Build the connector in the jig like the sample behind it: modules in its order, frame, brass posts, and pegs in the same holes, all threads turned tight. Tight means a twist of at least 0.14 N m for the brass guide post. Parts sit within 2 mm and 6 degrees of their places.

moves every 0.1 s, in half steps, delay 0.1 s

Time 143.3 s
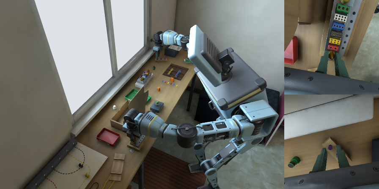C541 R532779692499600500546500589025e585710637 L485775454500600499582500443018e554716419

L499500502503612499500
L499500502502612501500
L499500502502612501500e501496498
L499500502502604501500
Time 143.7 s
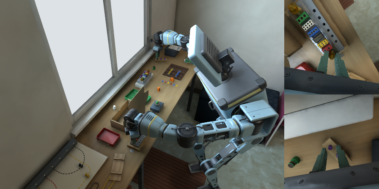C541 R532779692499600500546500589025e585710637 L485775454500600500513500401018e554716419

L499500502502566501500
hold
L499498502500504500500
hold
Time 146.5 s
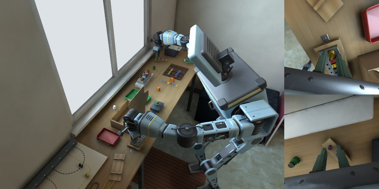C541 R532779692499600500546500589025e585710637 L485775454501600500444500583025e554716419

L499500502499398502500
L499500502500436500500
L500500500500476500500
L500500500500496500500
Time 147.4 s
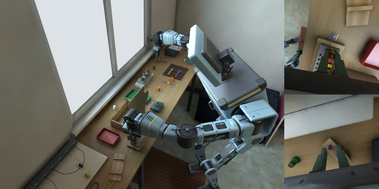C541 R532779692499600500546500589025e585710637 L485775454500600500407500537017e554717419

L499500502500548500500e499492502
L500500500501588498500
L500500500503608499500
L500500500502612501500
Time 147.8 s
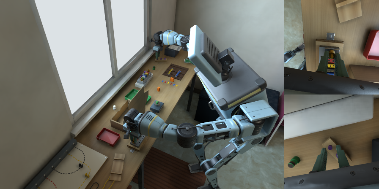C541 R532779692499600500546500589025e585711637 L485775454501600500425500566017e554716419

L499500502502612501500e499496502
L497500501500612500500
L497500501500612500500
L499500502502612501500
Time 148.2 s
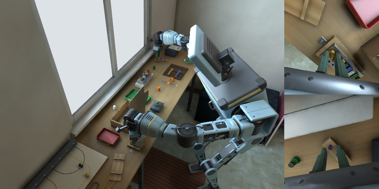C541 R532779692499600500546500589025e585710637 L485775454501600500499500600017e554716419

L499500502503612499500e500496500
L499500502503612499500
L499500502502612501500
L499500502502612501500
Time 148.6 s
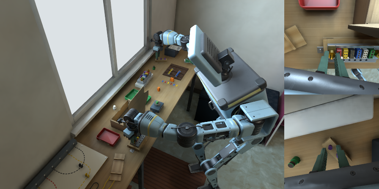C541 R532779692499600500546500589025e585710637 L485775454501600499573500568017e554716419

L499500502503612499500e500496500
L499500502503612499500
L499500502503612499500
L499500502503612499500
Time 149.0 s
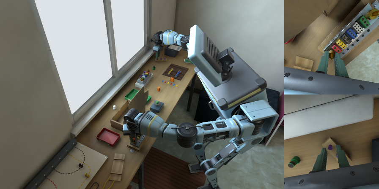C541 R532779692499600500546500589025e585710637 L485775454500600499600500491017e554716419

L499500502502612501500e499496497
L499500502502612501500
L499500502500612500500
L499500502500612500500
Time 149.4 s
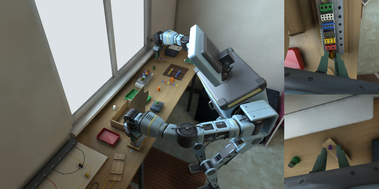C541 R532779692499600500546500589025e585710637 L485775454500600500560500420017e554715419

L499500502503612499500e500496500
L499500502503604499500
L499500502500564500500
L499500502500524500500
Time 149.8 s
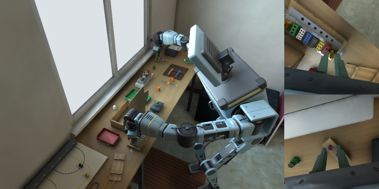C541 R532779692499600500546500589025e585710637 L485775454500600500483500401017e554715419

hold
hold
L500500500502492501510
L500500500500480500508
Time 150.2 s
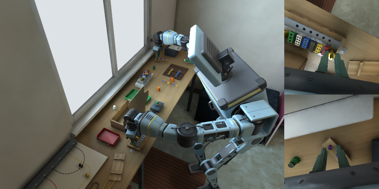C541 R532779692499600500546500589025e585710637 L485775454500600500473500404017e554715419

L500500500500446500500
L500500500499410502500
L501500498497392501500e500496500
L500500500498390499500
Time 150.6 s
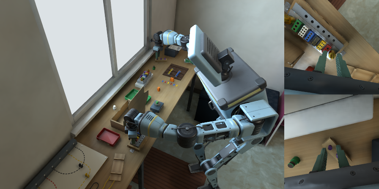C541 R532779692499600500546500589025e585710637 L485775454499600500511500401025e554716418

L500500500500390500500
L500502500500390500500e500500500
L501500498498390499500
L500498500498390499500
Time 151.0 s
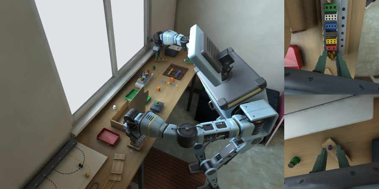C541 R532779692499600500546500589025e585710637 L485775454500600500581500441025e554716419

L502500501499388502500
L500500500497388501500e499498502
L500500500498390499500
L499498502500390500500
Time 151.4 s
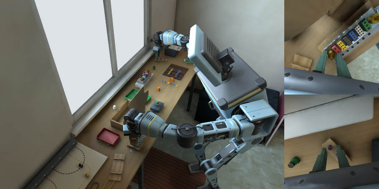C541 R532779692499600500546500589025e585710637 L485775454500600499598500520025e554716419

L500502500500390500500e501498498
L501500498500390500500
L500498500498390499500
L500500500498390499500
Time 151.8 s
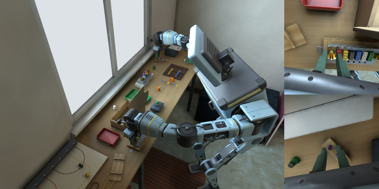C541 R532779692499600500546500589025e585710637 L485775454500600500552500585025e554716419

L500502500497390501500
L500500500499390502500e500496496
L500500500500390500500
L500498500500390500500
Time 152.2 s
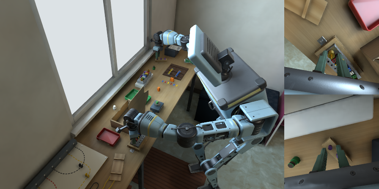C541 R532779692499600500546500589025e585710637 L485775454500600500473500596025e554716419

L500502500498390499500
L500500500497396501500e502498496
L500500500499434502500
hold
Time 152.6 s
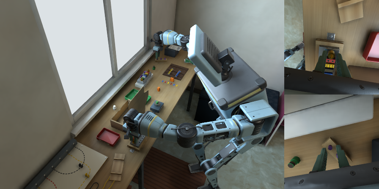C541 R532779692499600500546500589025e585710637 L485775454501600500412500547025e554717419

hold
L500500500500500500475
hold
hold
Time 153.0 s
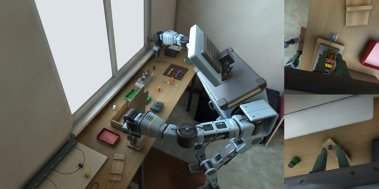C541 R532779692499600500546500589025e585710637 L485775454500600500407500538022e554716419

L499500502
L499500502500508500500
L499500502501546498500
L499500502501588498500
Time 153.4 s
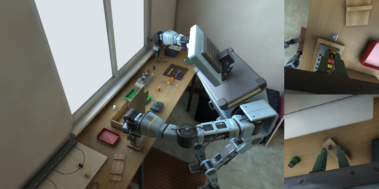C541 R532779692499600500546500589025e585710637 L485775454500600500408500539017e554716419

L499500502502608501500
L499500502502612501500e501494498
L499500502503614499500
L499500502503612499500
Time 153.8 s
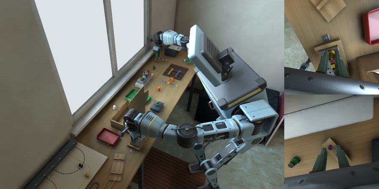C541 R532779692499600500546500589025e585710637 L485775454500600500458500591017e554716419

L499500502502612501500
L500500500502612501500e499496497
L500500500503612499500
L500500500501612498500
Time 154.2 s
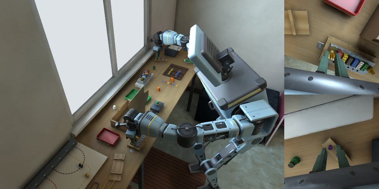C541 R532779692499600500546500589025e585710637 L485775454500600500539500592017e554716419

L500500500500612500500
L500500500503612499500e499496497
L500500500503612499500
L500500500500612500500
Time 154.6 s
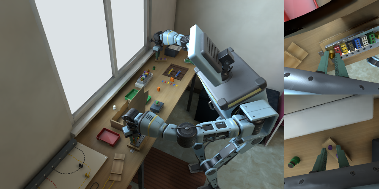C541 R532779692499600500546500589025e585710637 L485775454500600499595500532017e554716419

L500500500500610500500
L500500500502610501500e499496497
L500500500503612499500
L499500502501612498500
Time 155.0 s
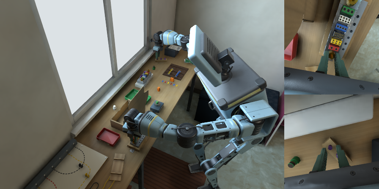C541 R532779692499600500546500589025e585710637 L485775454500600499588500452017e554716419

L499500502500612500500
L499500502502612501500e500496496
L499500502502612501500
L499500502503604499500
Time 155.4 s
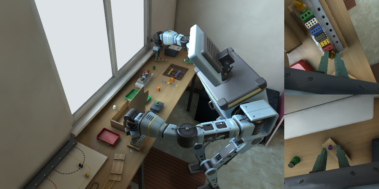C541 R532779692499600500546500589025e585710637 L485775454500600499523499403017e554715419

L499500502503566499500
L499500502502524501500
hold
hold
